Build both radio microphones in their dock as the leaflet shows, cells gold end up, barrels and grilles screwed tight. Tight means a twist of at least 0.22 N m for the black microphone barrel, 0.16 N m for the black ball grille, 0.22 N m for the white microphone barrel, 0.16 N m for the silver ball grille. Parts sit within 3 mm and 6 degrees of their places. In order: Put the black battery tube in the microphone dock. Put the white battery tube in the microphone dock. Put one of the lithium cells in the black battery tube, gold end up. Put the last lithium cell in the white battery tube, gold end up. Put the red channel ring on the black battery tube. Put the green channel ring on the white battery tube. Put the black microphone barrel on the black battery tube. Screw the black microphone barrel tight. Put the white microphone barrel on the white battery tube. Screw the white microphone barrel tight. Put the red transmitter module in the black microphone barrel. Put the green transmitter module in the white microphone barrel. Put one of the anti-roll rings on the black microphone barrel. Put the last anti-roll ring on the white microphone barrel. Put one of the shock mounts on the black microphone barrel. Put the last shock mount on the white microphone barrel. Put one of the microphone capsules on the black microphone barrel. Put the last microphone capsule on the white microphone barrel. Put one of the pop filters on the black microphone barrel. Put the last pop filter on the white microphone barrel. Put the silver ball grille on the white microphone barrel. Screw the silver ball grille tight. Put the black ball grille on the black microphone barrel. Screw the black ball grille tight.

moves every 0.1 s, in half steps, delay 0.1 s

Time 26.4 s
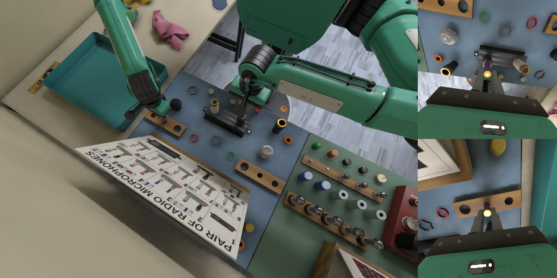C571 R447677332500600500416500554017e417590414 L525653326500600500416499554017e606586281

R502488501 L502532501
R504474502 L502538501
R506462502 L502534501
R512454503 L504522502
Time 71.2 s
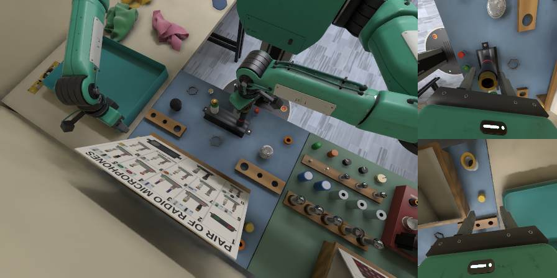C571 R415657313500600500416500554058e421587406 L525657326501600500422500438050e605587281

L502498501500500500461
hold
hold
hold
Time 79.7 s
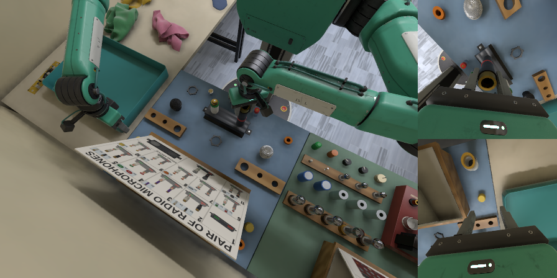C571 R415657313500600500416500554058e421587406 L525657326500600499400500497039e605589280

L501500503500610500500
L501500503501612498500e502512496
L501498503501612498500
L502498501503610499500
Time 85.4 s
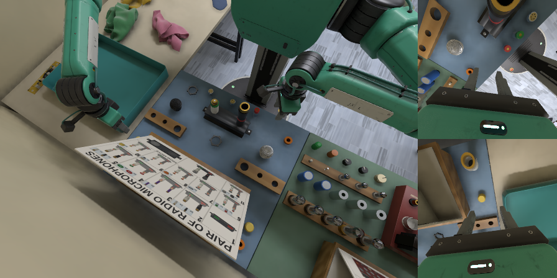C571 R416658313500600500416500554058e414586406 L556658325500600500504500600040e635595277

hold
hold
hold
hold
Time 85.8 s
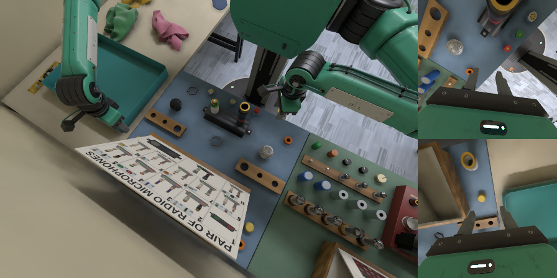C571 R416657314500600500416500554058e413586406 L556658326500600500504500600040e634595277

R497502488500502500500
R488506471500504500500
R482510451500506500500
R476514433500508500500
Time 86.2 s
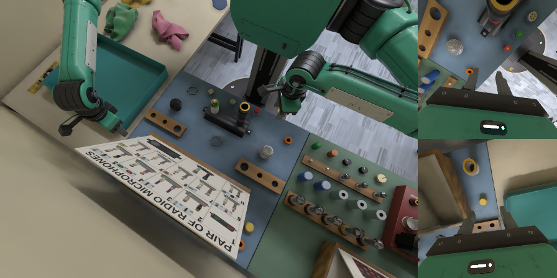C571 R413659307500600500417500556058e415588400 L556658325500600500504500600040e634595277

R473520419500512500500
R472524417498512499500
R476524429496510498500
R482520449496508498500
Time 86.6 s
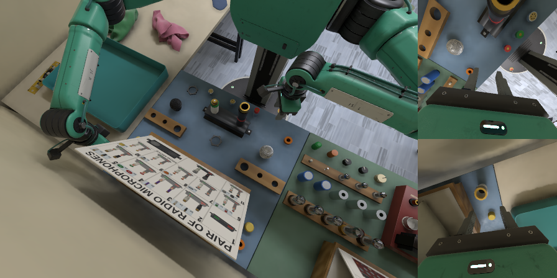C571 R407664290502600500422502563058e425596382 L556658325500600500504500600040e634595277

R490514472
R495510487498502499500
R499506497
R500502500
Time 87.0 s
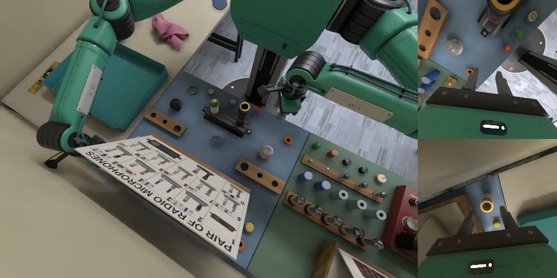C571 R406667286503600499424503565058e429599376 L556658325500600500504500600040e634595277

hold
hold
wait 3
R500498504
hold
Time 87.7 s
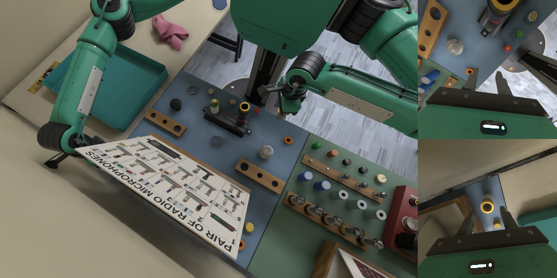C571 R405667286503600499424503564058e429599376 L556658325500600500504500600040e634595277

R500498504
hold
hold
R501508503
R502518501
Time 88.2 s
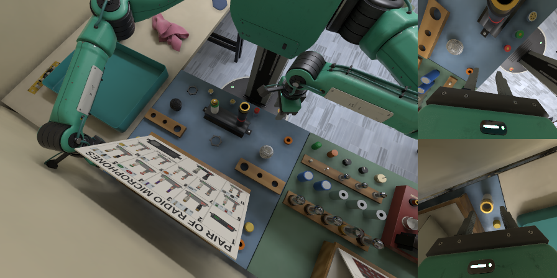C571 R405668286503600499424503564058e428600376 L556658325500600500504500600040e634595277

R503532499
R503540499
R502546501
R501544503
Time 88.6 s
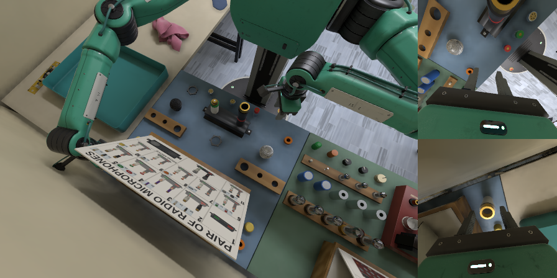C571 R406676285503600499424503564058e430605375 L556658325500600500504500600040e634595277

R501536503
R501520503
R501510503
R501506503
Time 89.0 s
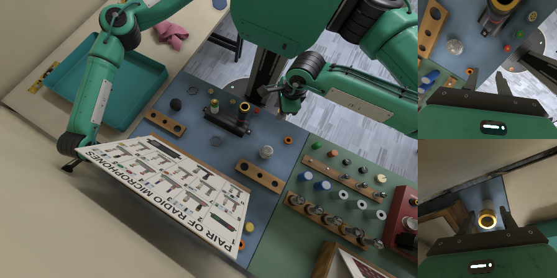C571 R406682285503600499424503565058e430608374 L556658325500600500504500600040e634595277

hold
hold
R501496503500500500460
R501496503500500500460
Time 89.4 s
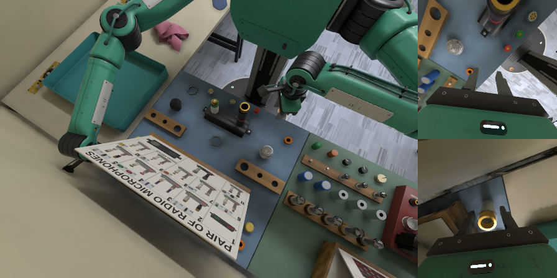C571 R406683285503600499424503565048e430608374 L556658325500600500504500600040e634595277

R501498503500500500460
R503498503499500502490
R503498503499500502490
R500498504500500500490
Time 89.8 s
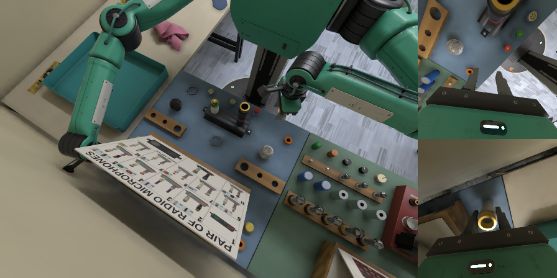C571 R406683285502600498424503564039e430608374 L556658325500600500504500600040e634595277

hold
hold
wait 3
R502486505
R504474510500496500500
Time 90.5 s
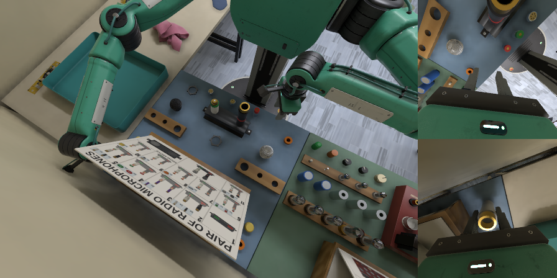C571 R406682285503600499424503564039e430608374 L556658325500600500504500600040e634595277

R513466531501490503500e474466530 Le500500500
R523466558503484503500e458456558
R531464580503478503500e449450580
R538468594501474503500
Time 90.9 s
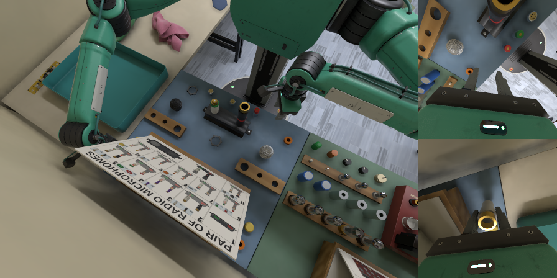C571 R410675296500600500417500555039e421598387 L556658325500600500504500600040e634595277

R543470598502474501500
R544474601503472499500
R545474599501472498500
R547474600502472496500
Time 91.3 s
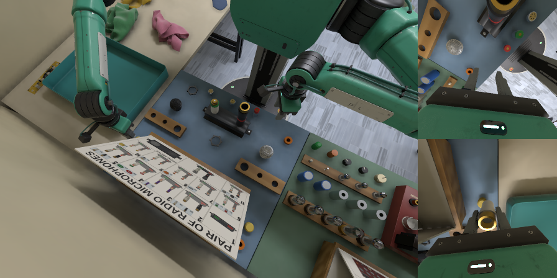C571 R419670317499600499407499537039e411591408 L556658325500600500504500600040e634595277

R553472596503472497500e481482577
R560472590503472499500e486484568
R571470578500472500500e492486555
R584470564501474498500e497484538
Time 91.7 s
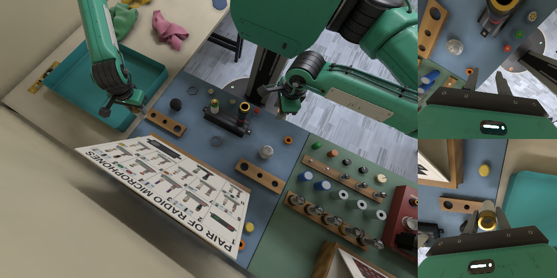C571 R431664336499600499402499517039e408588424 L556658326500600500504500600040e634595277

R595470547503474499500
R603470528503472499500
R608470511501472498500
R611472499501472498500
